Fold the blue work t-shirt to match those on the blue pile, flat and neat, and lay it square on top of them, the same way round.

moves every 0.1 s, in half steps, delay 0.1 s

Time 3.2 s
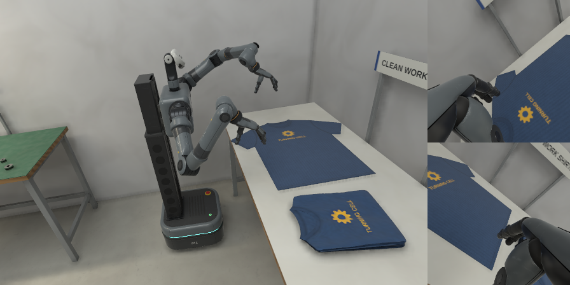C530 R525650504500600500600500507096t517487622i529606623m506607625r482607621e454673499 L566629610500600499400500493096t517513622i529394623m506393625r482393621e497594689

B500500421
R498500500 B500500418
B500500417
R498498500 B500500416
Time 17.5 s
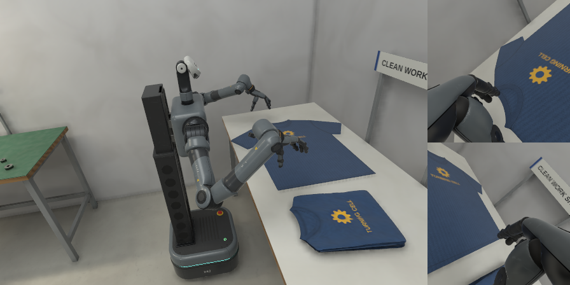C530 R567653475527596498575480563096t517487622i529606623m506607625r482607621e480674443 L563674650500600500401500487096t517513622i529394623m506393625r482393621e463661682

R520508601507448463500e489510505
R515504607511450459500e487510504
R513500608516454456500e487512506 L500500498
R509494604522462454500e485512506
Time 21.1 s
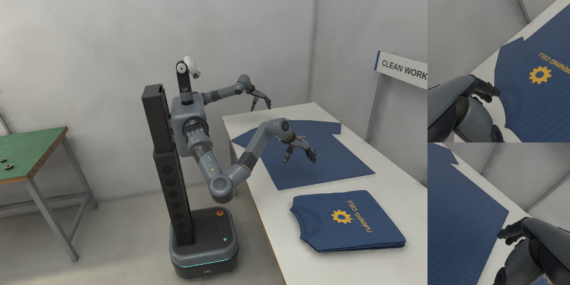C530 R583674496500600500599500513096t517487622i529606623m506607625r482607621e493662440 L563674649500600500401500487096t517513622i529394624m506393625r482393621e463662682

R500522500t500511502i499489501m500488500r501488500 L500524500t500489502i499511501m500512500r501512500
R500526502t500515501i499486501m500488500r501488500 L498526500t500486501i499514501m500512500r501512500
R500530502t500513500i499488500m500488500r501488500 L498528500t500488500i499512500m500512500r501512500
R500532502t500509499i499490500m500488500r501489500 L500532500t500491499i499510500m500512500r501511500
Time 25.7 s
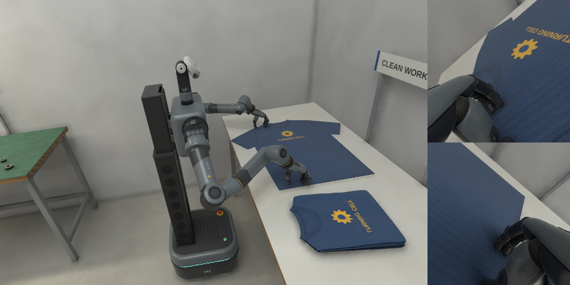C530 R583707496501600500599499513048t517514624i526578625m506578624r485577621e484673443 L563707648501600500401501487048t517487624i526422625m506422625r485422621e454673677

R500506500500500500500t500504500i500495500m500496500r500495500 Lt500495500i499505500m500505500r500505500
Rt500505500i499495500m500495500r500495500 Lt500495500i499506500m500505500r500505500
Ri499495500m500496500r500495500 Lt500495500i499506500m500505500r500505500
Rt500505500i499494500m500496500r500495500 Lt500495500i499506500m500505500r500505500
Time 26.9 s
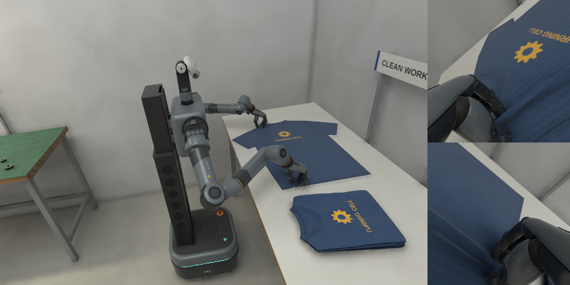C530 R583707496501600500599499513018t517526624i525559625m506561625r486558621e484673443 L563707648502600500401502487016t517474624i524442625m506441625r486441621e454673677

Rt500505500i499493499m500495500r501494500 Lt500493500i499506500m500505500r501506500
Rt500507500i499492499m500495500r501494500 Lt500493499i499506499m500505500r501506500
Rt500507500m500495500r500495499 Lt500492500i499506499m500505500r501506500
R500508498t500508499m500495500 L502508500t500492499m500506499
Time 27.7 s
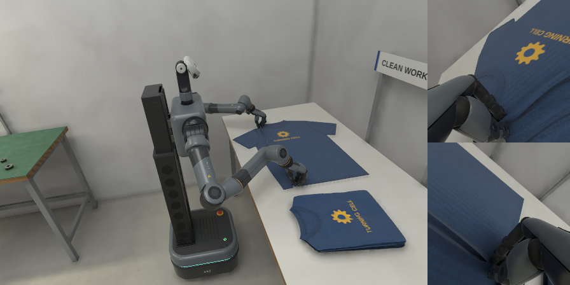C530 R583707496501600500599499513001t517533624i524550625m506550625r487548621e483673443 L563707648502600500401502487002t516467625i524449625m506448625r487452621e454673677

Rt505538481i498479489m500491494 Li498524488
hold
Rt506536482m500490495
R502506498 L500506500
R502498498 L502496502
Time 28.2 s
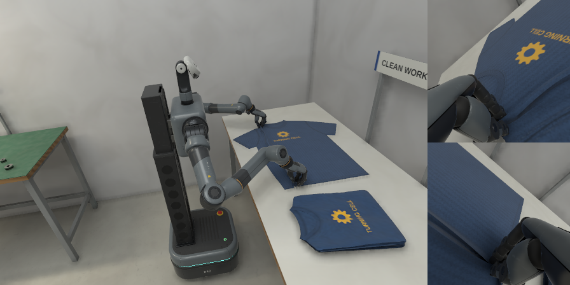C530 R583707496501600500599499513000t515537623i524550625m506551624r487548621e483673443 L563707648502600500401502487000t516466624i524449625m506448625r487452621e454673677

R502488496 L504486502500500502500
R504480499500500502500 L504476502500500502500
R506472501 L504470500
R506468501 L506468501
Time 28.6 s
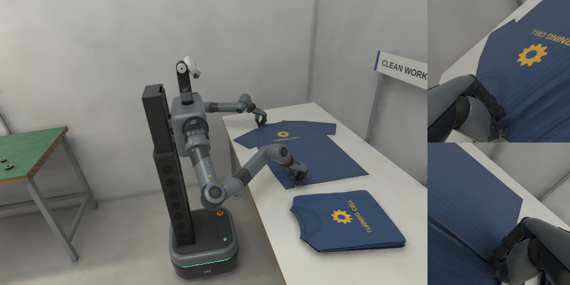C530 R583704496500600500599500513000t515538623i524550625m506551624r487548621e484672443 L564704649500600500401501487000t516465624i524449625m506448625r487452621e455672678

R508466501 L508466503
R512464501 L510462503500500500500
R512464501 L514458502
R512466499 L520452500
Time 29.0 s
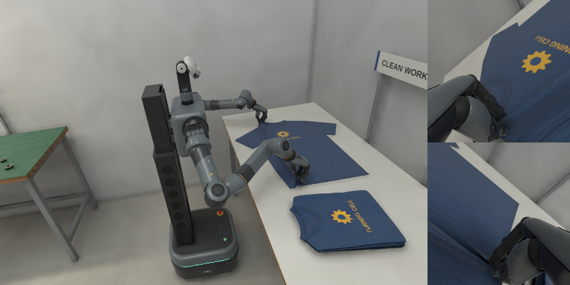C530 R585697496500600500599500513000t515538623i524550625m506551624r487548621e488670442 L564698649499600500401499487000t516466624i524450625m506448626r487452621e458670679

R516464498 L524444499
R519464496 L527440497t508460480m500511494
R520468499 L530436500
R520470499 L530440502i499516491
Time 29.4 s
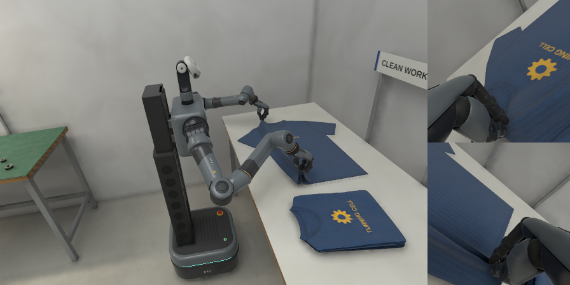C530 R589689497500600500599500513000t515538623i524550625m506551624r487548621e493668443 L567692650498600500401498487000t512466624i523456623m506452624r487452621e463668679

R520470499 L530440502t509465482
R520474500 L522472501
R522476505 L520478504
R519480506 L516482504t506485495i500500499m500504498r500496500
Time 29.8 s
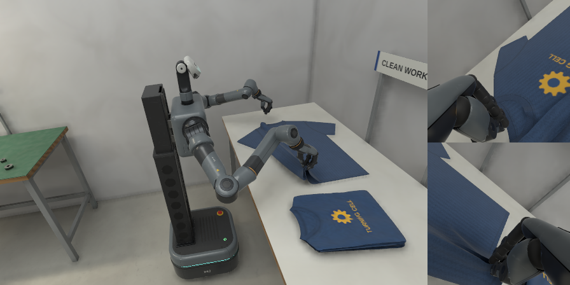C530 R593682496500600500599500513000t515538623i524550625m506551624r487548621e499665444 L574682650500600500401500487000t512458622i523460621m506450625r487452621e470665680

R516482504 L514484504i500499500
L508490501t508475488i500505496m500507495
R502496500 Lm500508495
R500500500 Lt506479490i500505497m500507496
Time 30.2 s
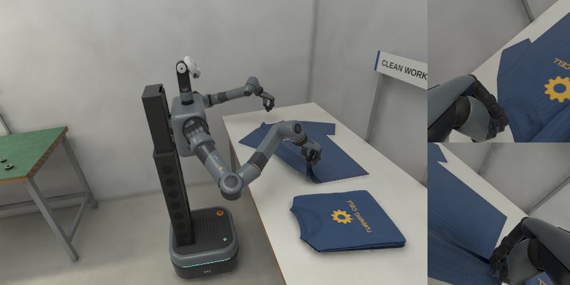C530 R597679497500600500599500513000t515538623i524550625m506551624r487548621e503664446 L577679651500600500401500487000t513457622i523457622m506449625r487449621e474664679

Lt505487495i500501500m500505498
Lt504496498i500496502m500502499
L500500498t503502500i501493503m500501500
Lt502502500m500500501
Li501493502
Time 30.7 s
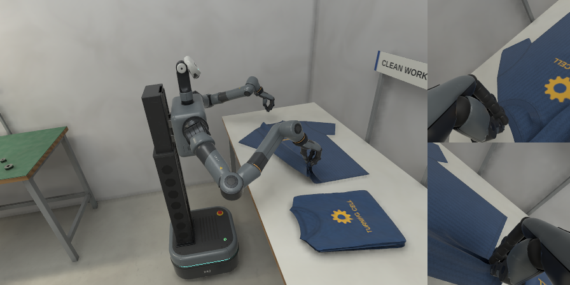C530 R597679498500600500599500513000t515538623i524550625m506551624r487548621e503664446 L577679651500600500401500487000t512458622i523455622m506448625r487448621e473664679

R498498498 L500498498
Lm500501499
L498504498t501504500i500495501m500496500r500495501
L496510498500500498500t500517502i502483503m500483502r499484502
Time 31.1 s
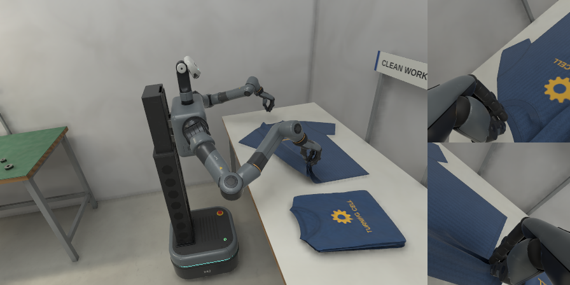C530 R596679497500600500599500513000t515538623i524550625m506551624r487548621e503664446 L577679650500600500401500487000t514460622i524448624m506447626r487448621e474664679

L494514497501500494500t500529501i502475501m500473501r498474501
L495516495501500492500t501527501i502475500m500473500r498474499
L493520493501500494500i502482499m500484498
L493522493501500494500m500493498r499492499e478506501
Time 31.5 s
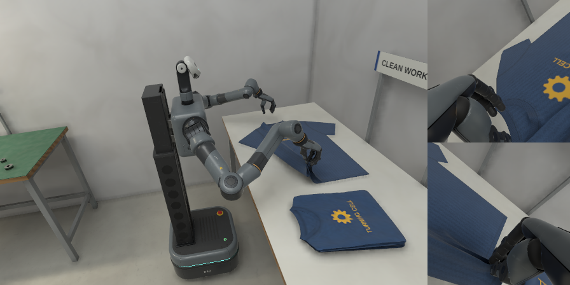C530 R596679497500600500599500513000t515538623i524550625m506551624r487548621e503664446 L576681650504600501401504487045t514485624i526425626m506422627r485424622e471666679

L493524493501500492500t501502500i500496499
L491524493501500492500t501500500
L491526493501500492500
L491526493501500490500t501499500i500501500
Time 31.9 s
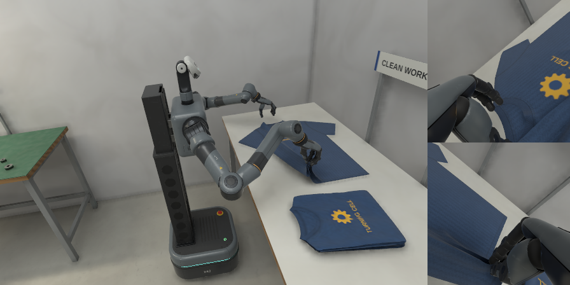C530 R596679497500600500599500513000t515538623i524550625m506551624r487548621e503664446 L574687648509600501401509487060t516492624i527415625m506415625r484416621e466668679

L491526493501500490500m500501500
R500500500 L491526495501500492500
L491524495501500492500
L493522493501500492500
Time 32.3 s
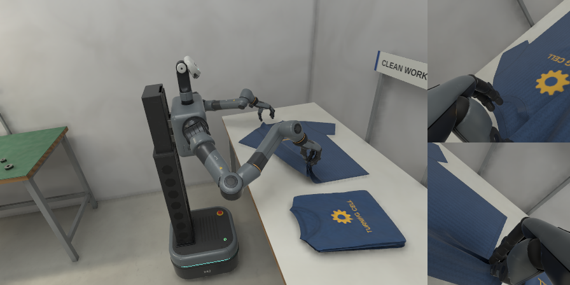C530 R596679497500600501599500513000t515538623i524550625m506551624r487548621e503664446 L573692647516599502402516487058t517491624i527416625m506416625r484416621e460672678

L493522493501500492500
R500500498 L493520493501500494500
L493518495501500494500
L495514495
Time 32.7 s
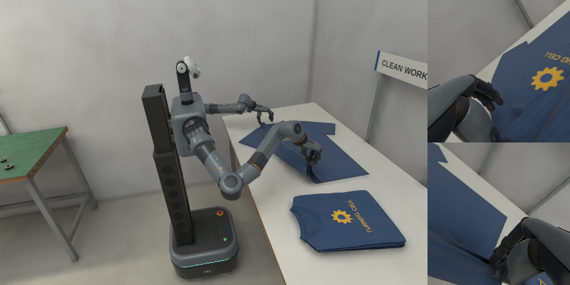C530 R597679497500600501599500513000t515538623i524550625m506551624r487548621e503664446 L571697646522598503403522487058t517491624i527416625m506416625r484416621e455675676

L497514496500500498500
L498514498
L500514500
L500514502
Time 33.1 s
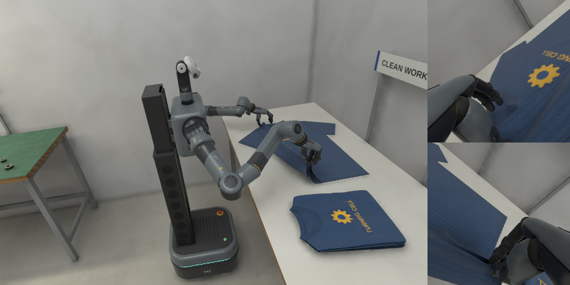C530 R597679497500600501599500513000t515538623i524550625m506551624r487548621e503664446 L570700645524597503404524487058t517491624i527416625m506416625r484416621e453677674

L498516500
L498516500
L498516500
L498514500
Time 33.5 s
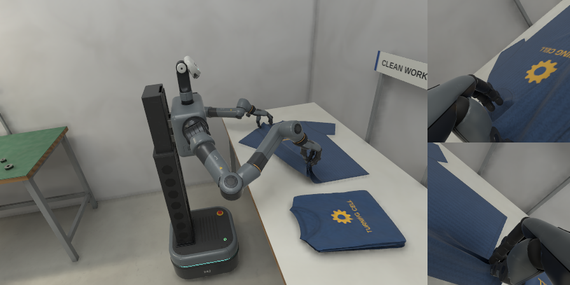C530 R597679497500600500599500513000t515538623i524550625m506551624r487548621e503664446 L570704645524597503404524487058t517491624i527416625m506416625r484416621e452678674

hold
L500506500500500500500
hold
L500506500
hold
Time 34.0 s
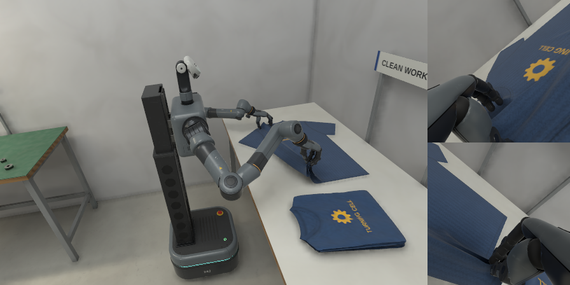C530 R596679497500600501599500513000t515538623i524550625m506551624r487548621e503664446 L570705645524597503404524487058t516490624i527416625m506416625r484416621e452679673

hold
L496506500
L488506499
L482506498
L476504497t501503500
R500498500 L472504501t501504500
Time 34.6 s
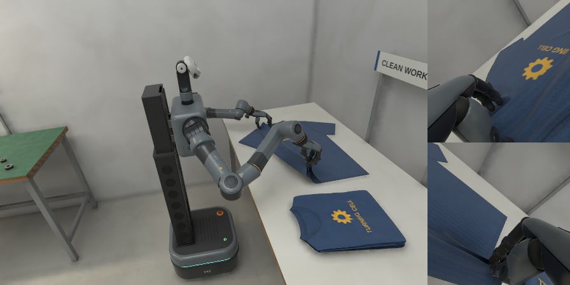C530 R597679497500600501599500513000t515538623i524550625m506551624r487548621e503664446 L568705645524597503404524488055t517487624i527416625m506416625r484416621e450679673

L472504501t500506500
L472502499
L470502496t499507500
R500500500 L472502497t499508500e472490501
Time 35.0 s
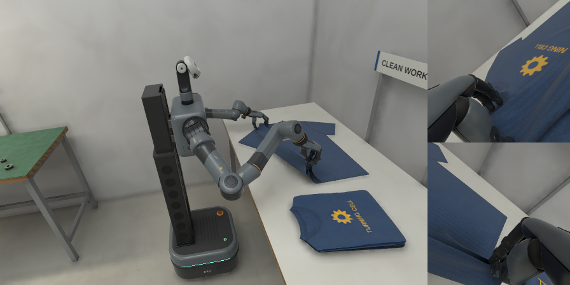C530 R597679497500600501599500513000t515538623i524550625m506551624r487548621e503664446 L562705644524597503404524488054t518487623i527416625m506416625r484416621e444678673

L472502497e474488501
L474502497t500511500e476492499
L476504497t500513500
L484504498t500513500
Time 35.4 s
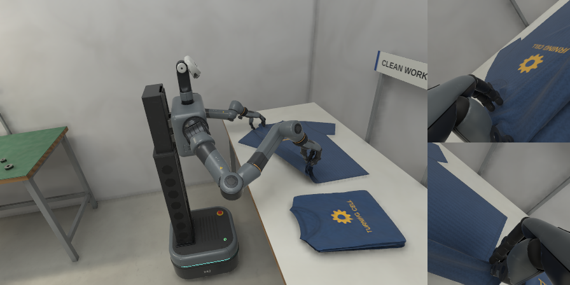C530 R597679498500600501599500513000t515538623i524550625m506551624r487548621e503664446 L557705644524597503404524488053t517486623i527416625m506416625r484416621e438676673

Lt500514500
Lt500515500
Lt500516499
Lt500509499
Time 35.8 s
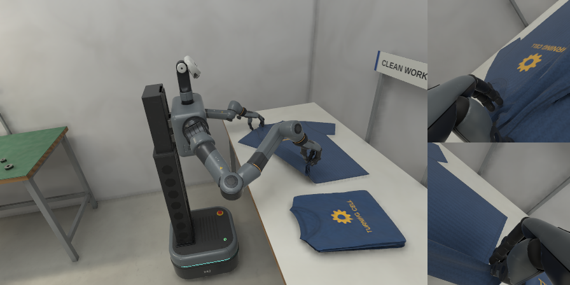C530 R597679498500600501599500513000t515538623i524550625m506551624r487548621e503664446 L556705644524597503404524488059t517491624i527416625m506416625r484416621e437676673

Lt500501500i500501500m500501500r500503500
R500500498 Lt500489500i500505499m500503499r500506500
Lt501480499i499510499m500505499
Lt501481498i499510499m500506499r500504500
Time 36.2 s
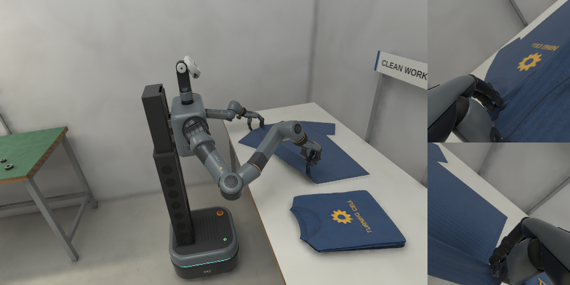C530 R597679497500600500599500513000t515538623i524550625m506551624r487548621e503664446 L555705644524597503404524487058t517492624i527418625m506417624r484419621e437675673

Lt501487498i499509499m500507499r501506500
Lt500496500m500507500r501508500
Lt499513501i501491501m500496501r500495500
Lt499517501i501487501m500490501r499489500
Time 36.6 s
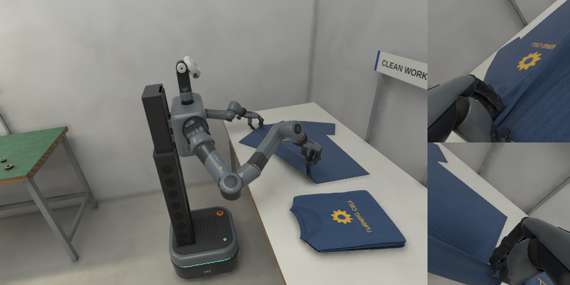C530 R597679497500600500599500513000t515538623i524550625m506551624r487548621e503664446 L555706644524597503404524487030t518473622i526429623m506425623r485426621e436676672

Lt499514501m500491501
hold
hold
Lt500503500
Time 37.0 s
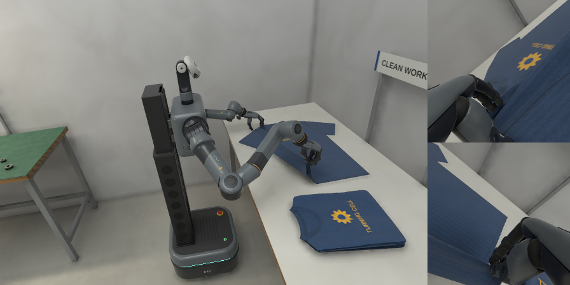C530 R597679497500600500599500513000t515538623i524550625m506551624r487548621e503664446 L555705644524597503404524487056t517489624i527417624m506416625r484416621e436676672

hold
Lt500503500
L500500498t500503500
R500498502 L496496498499500506500t500503500
L493490493499500512500t500503500
R500500500 L493484489498500518500t500501500
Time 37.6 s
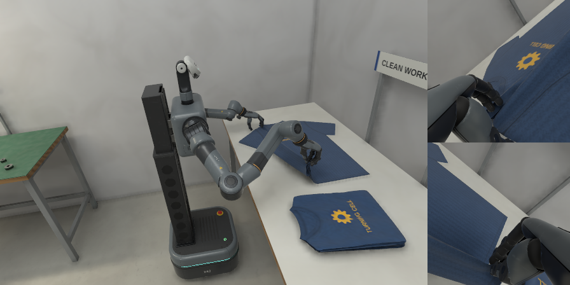C530 R597678498500600500599500513000t515538623i524550625m506551624r487548621e503664446 L554705643521598503403521487059t517492624i527417624m506416625r484416621e437675673

L493482489498500520500t500499500
L495484489498500518500
R500500498 L495488489498500516500
L492494487498500514500
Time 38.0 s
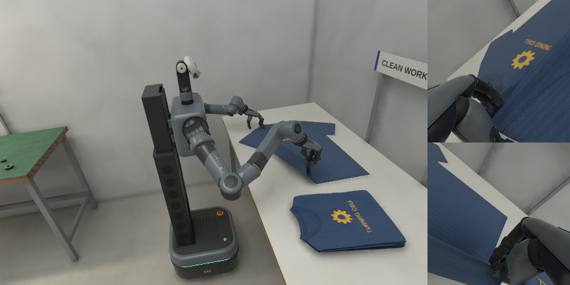C530 R597679497500600500599500513000t515538623i524550625m506551624r487548621e503664446 L553702641507600501401507487058t517491624i527417624m506416625r484416621e444671677

L490500485498500514500
R500498500 L490504485498500516500
L492504485498500516500
R500500498 L495508491
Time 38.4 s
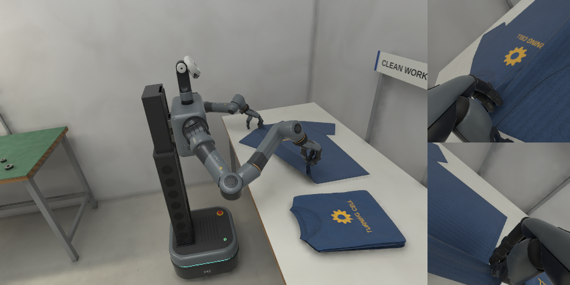C530 R597678497500600500599500513000t515538623i524550625m506551624r487548621e503664446 L550702638496600500401496487058t517491624i527417624m506416625r484416621e449670678

L496514498
L498516500
R500500502 L498518500
R500500500 L498518500
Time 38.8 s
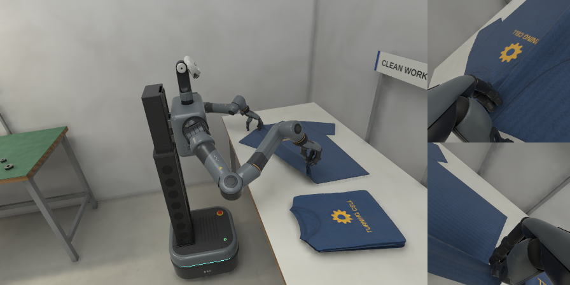C530 R597679497500600500599500513000t515538623i524550625m506551624r487548621e503664446 L549705637493600499401493487058t517491624i527417624m506416625r484416621e450671678

L498514500
L492506499
L486504498
L482504500
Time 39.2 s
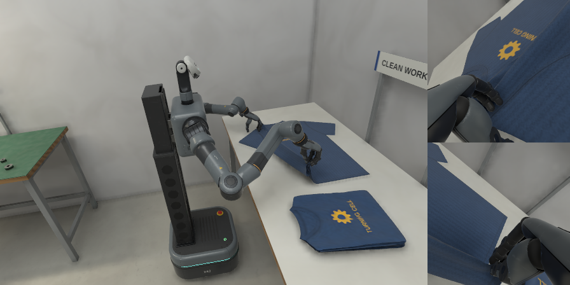C530 R597679497500600501599500513000t515538623i524550625m506551624r487548621e503664446 L548707637494600500401494487059t517491624i527416624m506416625r484416621e448671678

R502500502 L478504499i500499501
L474504497
L476502495e479508493
L485500494500502500500i500501500e478574449
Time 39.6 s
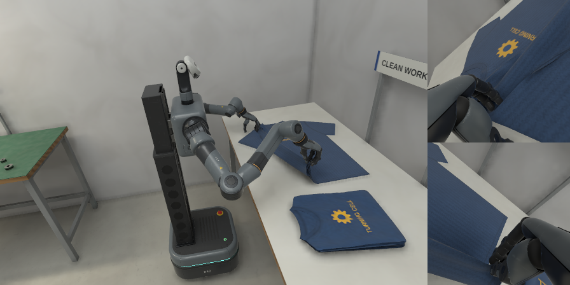C530 R597679498500600501599500513000t515538623i524550625m506551624r487548621e503664446 L544707636494600500401494487060t517491624i527415625m506414625r484416621e444670677

L490498497500502498500m500503500e481636391
L482502500500500502500e489646347
R499500496 L478502501e504626323
L476502499e518598305
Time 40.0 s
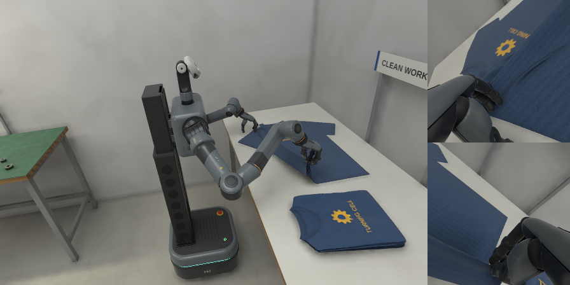C530 R597679498500600500599500513000t515538623i524550625m506551624r487548621e503664446 L541707636495600499401495488059t517491624i527415625m506416625r484416621e440693657

L474502497e530564306
L474502497501498504500i500501499e536532319
R500498500 L478502497m500500499e536508355
L484502498e529496399
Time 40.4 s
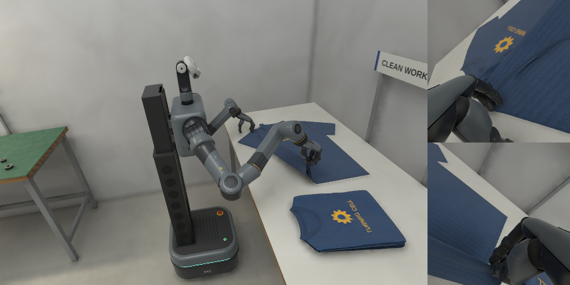C530 R597679497500600500599500513000t515538623i524550625m506551624r487548621e503664446 L536707635494600498401494487059t517491624i527415625m506416625r484416621e445708616

Li500501500e519494442
L496502501i500502500
hold
Li500503501m500500501e507500491
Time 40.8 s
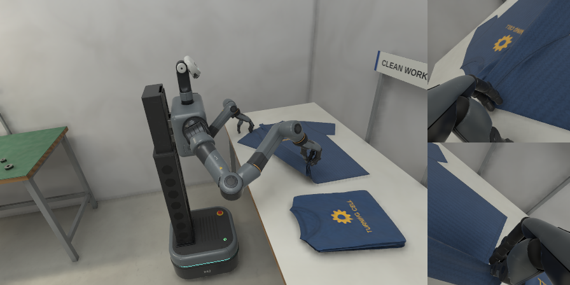C530 R597679497500600500599500513000t515538623i524550625m506551624r487548621e503664446 L534707635494600499401494487059t517491624i527415624m506416624r484416621e449707601

hold
R502500500
hold
Li500503500
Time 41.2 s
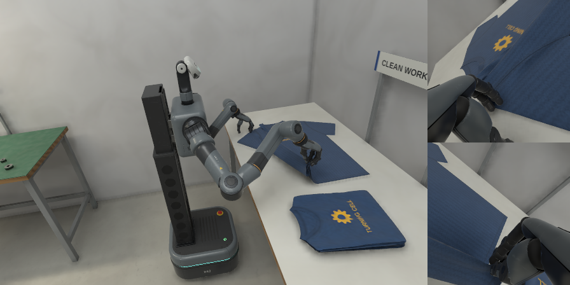C530 R597679497500600501599500513000t515538623i524550625m506551624r487548621e503664446 L534707635494600499401494487059t517491624i527416625m506416625r484416621e450707600

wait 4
L498502500
Re498492498 L498496500e500492500
R500500500e496486500 L500488500e500484500
Re494484499 L500480500e500478500
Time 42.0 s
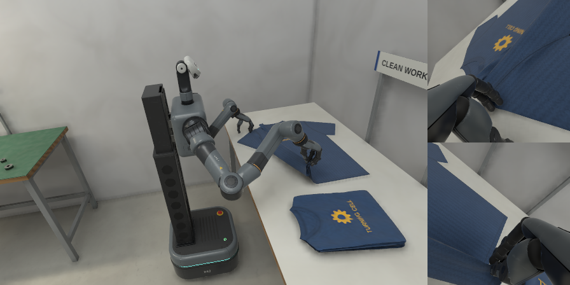C530 R597679498500600501599500513000t515538623i524550625m506551624r487548621e503664446 L534706635493600499401493487058t517491624i527417625m506416625r484416621e450707600

R498502498e490482501 L500474500i500499500e495474511
Re490480501 L500468498i500498500e495470511
Re490478501 L500464498e498464504
Re490474503 L500462500e500460500
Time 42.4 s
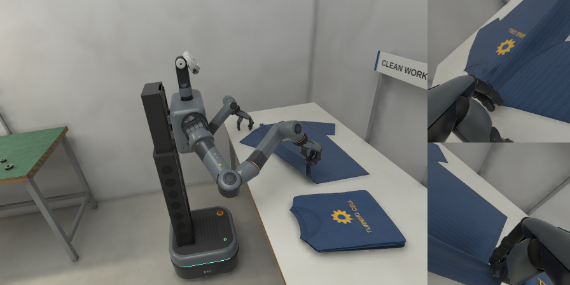C530 R597679497500600500599500513000t515538623i524550625m506551624r487548621e501660445 L534701635493600499401493487058t517491624i527417625m506416625r484416621e449701601

Re490472503 L500460500e500458500
Re490474503 L500460500e500458500
Re490474503 L500462500e500460500
R498500502e492476503 L500464500e500462500
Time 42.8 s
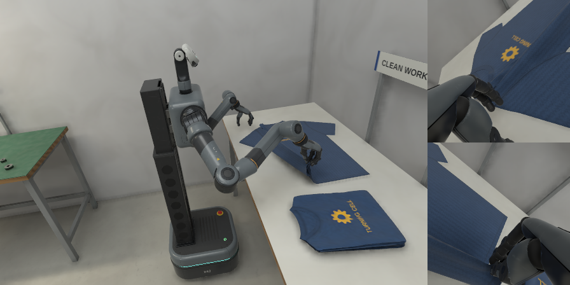C530 R597679497500600500599500513000t515538623i524550625m506551624r487548621e499654446 L534692635493600499401493487058t517491624i527416625m506416625r484416621e449692601

Re494478503 L500468500e500466500
Re494480503 L500472500e500472500
R500500498e496484501 L500478500e500478500
Re498488502 L500484500e500484500
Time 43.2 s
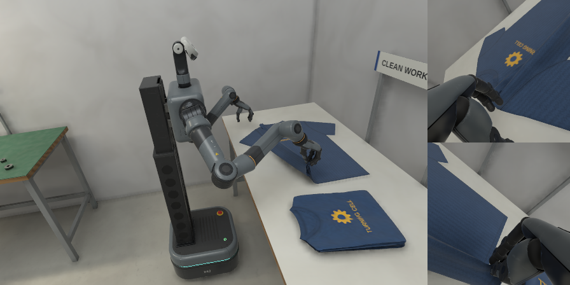C530 R597679497500600500599500513000t515538623i524550625m506551624r487548621e497649447 L534685635493600499401493487058t517491624i527416625m506416625r484416621e449685601

R500496500 L500490500e500490500
hold
hold
R500500502 L498498500e505500491
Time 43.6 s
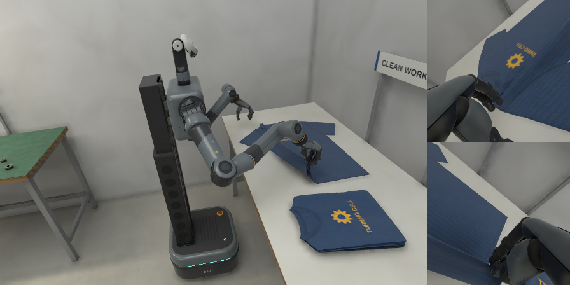C530 R597679497500600500599500513000t515538623i524550625m506551624r487548621e496647447 L534682635493600499401493487058t517491624i527416625m506416625r484416621e449682601

Le505498491
hold
L500500500
hold
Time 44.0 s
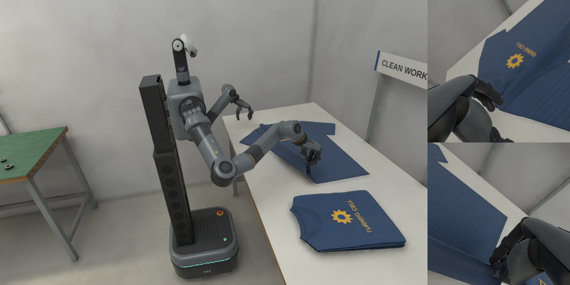C530 R597679498500600500599500513000t515538623i524550625m506551624r487548621e497647447 L534682635493600499401493487058t517491624i527416625m506416625r484416621e450682600

hold
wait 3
L502498500
L508496499502502498500e498502514
R500500498 L516494498505506495500e490506535
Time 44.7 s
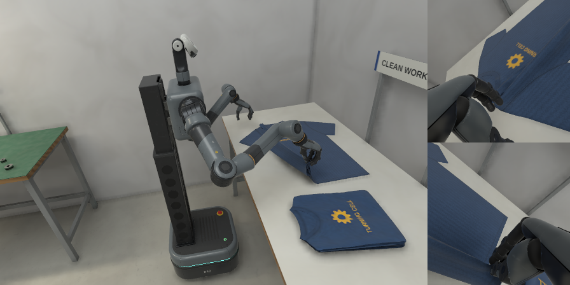C530 R597679498500600500599500513000t515538623i524550625m506551624r487548621e497647447 L534682635493600499401493487058t517491624i527416625m506416625r484416621e450682600

L525492495505510491500e488506549
L531490492505514489500e487506557
L536490486508518487500e488502567
L539492481506520487500e484498579
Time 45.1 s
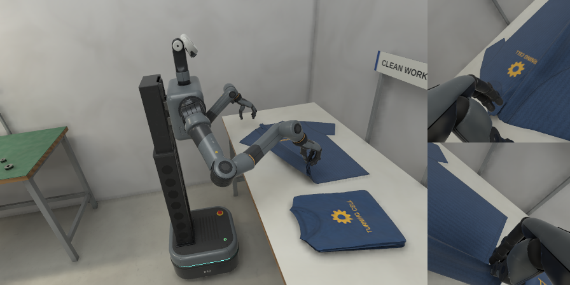C530 R597679497500600500599500513000t515538623i524550625m506551624r487548621e496647447 L540680634501600504400501496058t517491624i527416625m506416625r484416621e448683610

L538494472504522486500e485492589
L532500468503524488500e485486593
L525508463501526492500e486478597
L517516460499524496500e486468599
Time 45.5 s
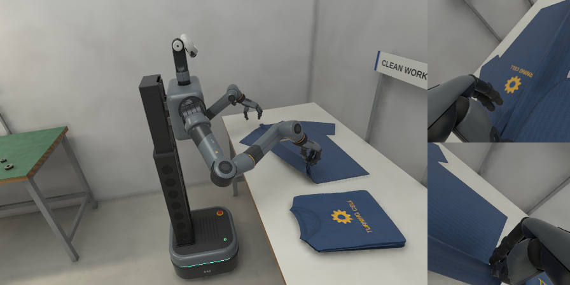C530 R597679497500600500599500513000t515538623i524550625m506551624r487548621e496647447 L548680628510599507401509513058t517491624i527416625m506416625r484416621e445682629

L509524461498524498500e488460597
L500528466496522501500e491456590
L491532473495518505500e492452580
L485532478495516509500e495450570
